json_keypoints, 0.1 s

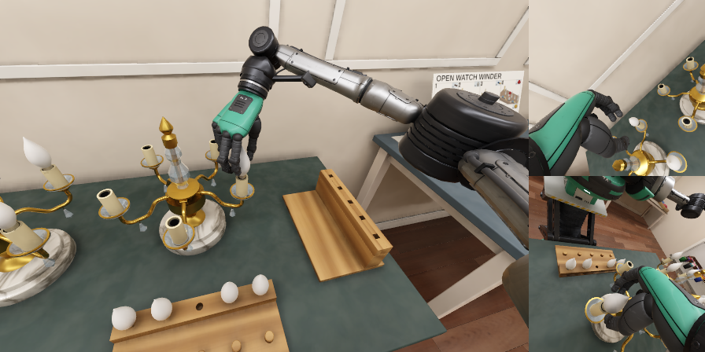R 515 -76 249, 0 3 -100, -71 70 2, 41, tips 15 19 124, 24 74 125, 6 75 126, -10 40 66, -21 39 59. L 536 328 462, -1 -1 -100, -98 20 1, 35, tips 15 -22 125, 23 -72 126, 7 -72 125, -10 -40 66, -22 -39 59. Base. Head -14 32. Camera 153 -23 520, 73 -21 -65, -24 -97 4
{"right": {"points": [514.0, -79.1, 368.5, 536.2, -97.0, 248.0, 492.9, -54.2, 249.1], "thumb": [14.6, 18.8, 124.4], "index": [23.7, 74.4, 125.3], "middle": [6.5, 75.0, 125.6], "ring": [-9.8, 40.1, 65.9], "little": [-21.0, 39.1, 59.1]}, "left": {"points": [536.8, 329.3, 582.3, 509.1, 333.5, 462.4, 562.8, 322.7, 462.1], "thumb": [15.4, -22.1, 124.7], "index": [23.5, -72.1, 125.6], "middle": [6.5, -71.6, 125.1], "ring": [-10.0, -40.3, 65.7], "little": [-21.7, -38.9, 59.3]}, "base": [0.0, 0.0, 0.000], "head": [-0.250, 0.556]}

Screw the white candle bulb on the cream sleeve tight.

{"right": {"points": [513.8, -79.2, 369.1, 534.3, -95.9, 248.8, 495.3, -56.0, 249.5], "thumb": [14.6, 22.3, 124.4], "index": [23.7, 71.4, 125.3], "middle": [6.5, 71.0, 125.6], "ring": [-9.9, 40.0, 65.0], "little": [-21.2, 39.2, 58.7]}, "left": {"points": [537.2, 330.1, 581.7, 509.6, 334.2, 461.9, 562.9, 323.5, 461.6], "thumb": [15.5, -22.7, 124.5], "index": [23.4, -72.2, 125.6], "middle": [6.5, -71.6, 125.0], "ring": [-10.0, -40.2, 65.6], "little": [-21.5, -38.9, 59.3]}}
